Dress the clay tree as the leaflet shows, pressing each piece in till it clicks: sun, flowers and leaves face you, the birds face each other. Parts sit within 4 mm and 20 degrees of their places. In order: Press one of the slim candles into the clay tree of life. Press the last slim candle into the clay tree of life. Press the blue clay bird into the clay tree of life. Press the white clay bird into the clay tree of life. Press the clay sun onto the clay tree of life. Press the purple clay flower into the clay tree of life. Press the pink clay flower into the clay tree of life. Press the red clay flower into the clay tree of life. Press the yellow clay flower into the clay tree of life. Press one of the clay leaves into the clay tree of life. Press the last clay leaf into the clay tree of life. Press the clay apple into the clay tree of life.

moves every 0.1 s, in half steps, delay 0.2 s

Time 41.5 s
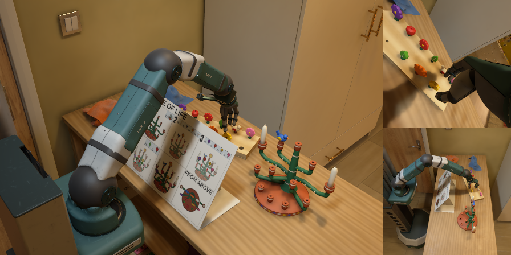C537 R535729556503598483545514588046t515517624i521577625m504578626e480626478

R500500500t540527494i502533495m500518502
Rt551548478i504553482m500552493
Rt536562461i504547477m500558485
Rt498564455i503528482m500546480
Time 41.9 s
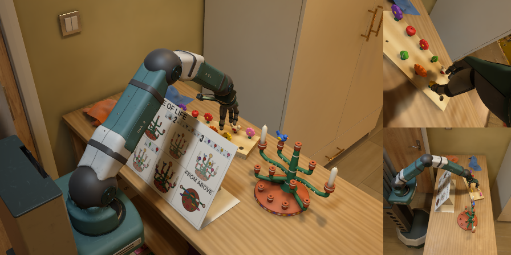C537 R535729556503599483545514588051t555541619i523611620m504601628e480626478

Rt485542469i501511491
Rt490518486i501507492m500510491
Rt496503499i501500499m500498502
Rt496493509i502491508m500451519
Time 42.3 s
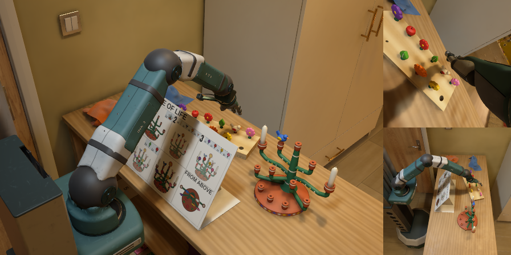C537 R535729556503599483545514588027t559602575i526640601m504647608e480626478

Rt489485516i502477518m501403499
Rt480480516i502473518m501406457
Rt480483511m501446442
Rt486493503i500490505
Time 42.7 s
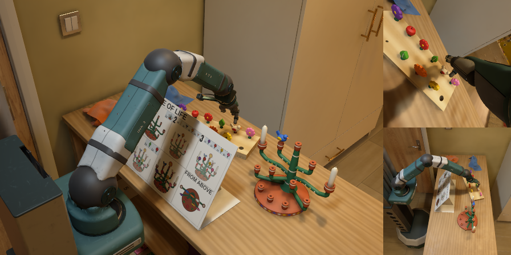C537 R535729556503598483545514588000t547588591i529620616m505553606e480626478

Rt495497500m500499488
Rt499498500m500500493
R500504500m500501495
R500522500t500498500
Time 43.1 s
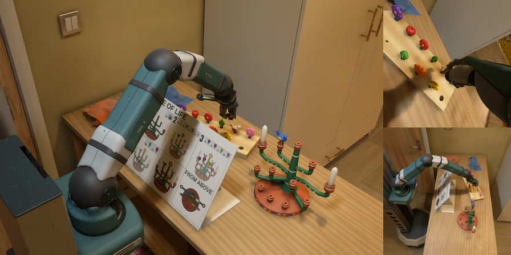C537 R535729556503599483545514588000t533580594i529610621m505540567e480626478

R497542501t499499500
R497546501
R501540503501500498500
R502524508
